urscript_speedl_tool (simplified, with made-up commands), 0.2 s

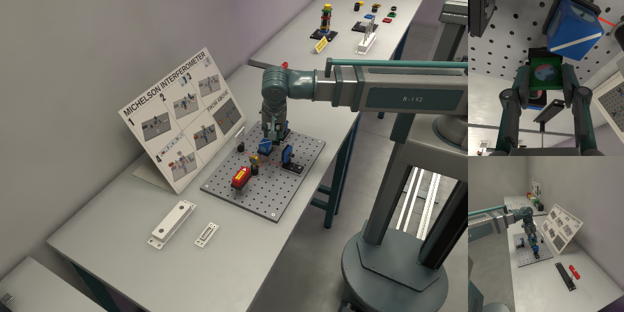R 86 713 864, 3 96 29, -99 0 10, 35. Base. Camera 800, -4 68 73, 100 6 0

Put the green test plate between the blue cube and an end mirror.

speedl(in_tool([0.005, 0.000, 0.019, 0.00, 0.00, 0.00]), a=5)
rq_move(178)
set_base([0.000, 0.000, 0.00])
